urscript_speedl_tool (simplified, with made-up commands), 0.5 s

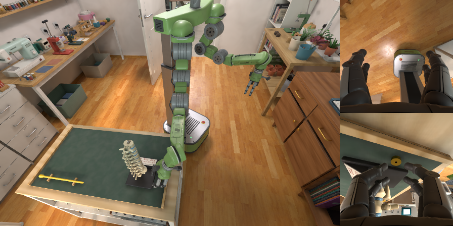R -119 830 308, -45 89 -9, 19 0 -98, 35, tips 19 -25 146, 18 25 147, -18 25 147, -18 -25 146. L 601 783 976, 0 100 0, -63 0 -78, 126, tips 18 74 147, 18 -74 147, -18 -74 147, -18 74 147. Base. Camera 877, -4 72 69, 100 6 0

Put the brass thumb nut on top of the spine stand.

right: speedl(in_tool([0.014, -0.001, 0.030, 0.00, 0.00, 0.00]), a=5)
right: rq_move(210)
right: set_thumb([-0.002, 0.015, 0.000])
right: set_index([0.000, -0.011, 0.002])
right: set_middle([0.000, -0.020, 0.001])
right: set_ring([0.000, 0.019, 0.001])
left: speedl(in_tool([0.000, 0.000, 0.000, 0.00, 0.00, 0.00]), a=5)
left: rq_move(0)
left: set_thumb([0.000, 0.000, 0.000])
left: set_index([0.000, 0.000, 0.000])
left: set_middle([0.000, 0.000, 0.000])
left: set_ring([0.000, 0.000, 0.000])
set_base([0.000, 0.000, 0.000])
